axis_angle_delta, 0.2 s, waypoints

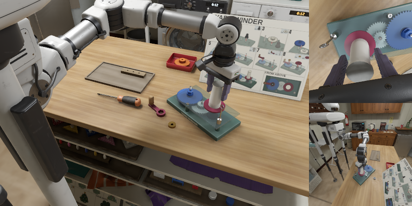R 634 -394 955, 1 0 -100, 50 87 1, 54. Base. Camera -60 -451 1470, 71 29 -64, 37 -93 -1

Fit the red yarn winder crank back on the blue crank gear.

position: 0.0 0.0 1.6
base: 0.0 0.0 0.0
